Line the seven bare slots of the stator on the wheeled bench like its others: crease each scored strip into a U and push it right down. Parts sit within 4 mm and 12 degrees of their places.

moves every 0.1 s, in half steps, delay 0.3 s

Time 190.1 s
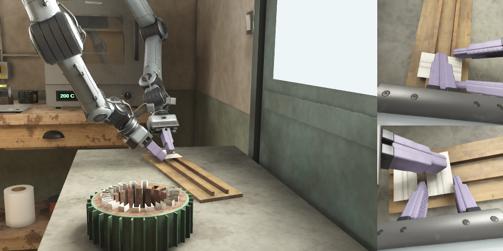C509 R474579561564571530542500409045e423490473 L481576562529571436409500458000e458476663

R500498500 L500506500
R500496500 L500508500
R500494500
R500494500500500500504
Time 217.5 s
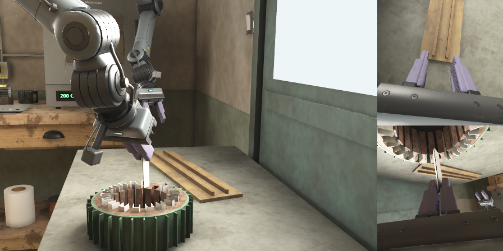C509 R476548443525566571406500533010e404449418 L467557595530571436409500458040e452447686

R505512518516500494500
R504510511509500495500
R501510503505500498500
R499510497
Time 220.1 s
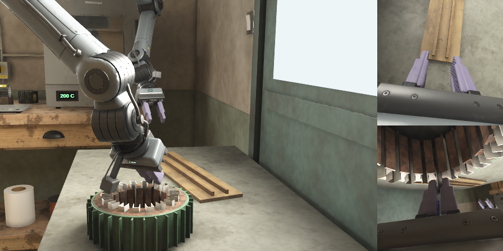C509 R480564454524568569406500533010e411460426 L467557595530571436409500458040e452447686

R501468503
R501472503
R502482505
R500492504
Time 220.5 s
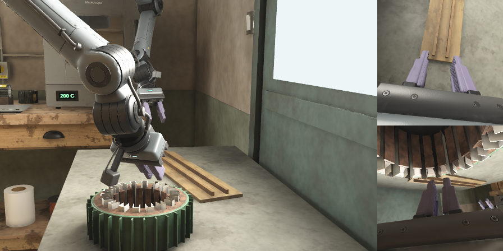C509 R480561455523570567406500533014e409458424 L467556595530571436409500458040e452447686

R500500504500500500497
R501508503
R502518501500500500497
R500524500
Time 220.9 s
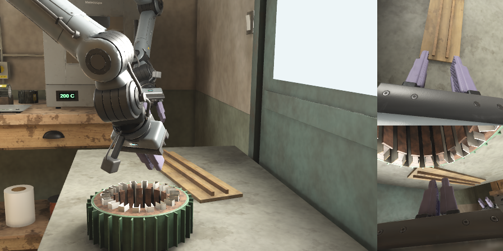C509 R480556456523571567406500533009e407456422 L467557595530571436409500458040e452447686

R499526502
R499524502
R500518500
R501510498
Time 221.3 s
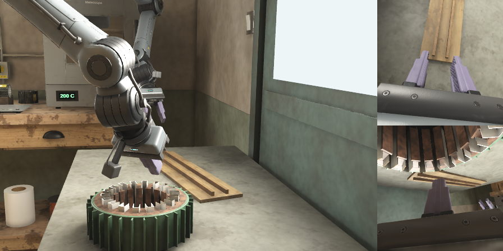C509 R480560456523571567406500533000e408458424 L467556595530571436409500458040e452447686

R500506500
R499506502499500502510
R501504503499500502508
hold
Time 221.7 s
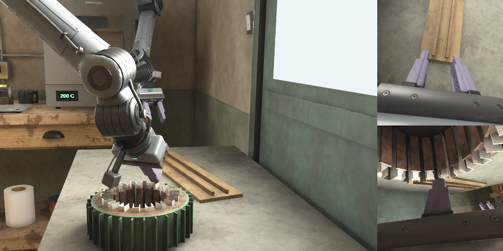C509 R480563456523571567406500533000e410460425 L467556595530571436409500458040e452447686

hold
hold
R498506504
hold
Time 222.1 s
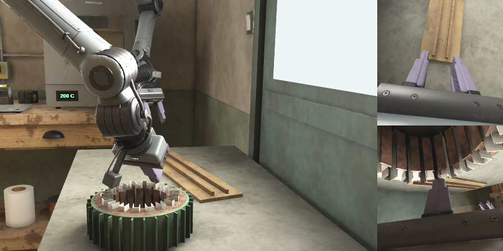C509 R480564456523571567406500533000e411460426 L467557595530571436409500458040e452447686

hold
hold
R499496502499502502500
R500486500496508505540
R501476494492516507540
